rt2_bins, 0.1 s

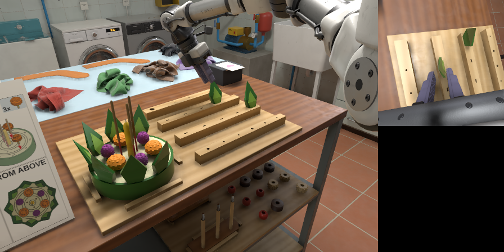R 819 -185 963, -30 -38 -88, -95 1 32, 23. Base. Camera 153 367 1273, 71 -50 -50, -59 -81 -3

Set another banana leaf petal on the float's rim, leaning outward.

0 125 124 120 128 128 128 201 128 128 128
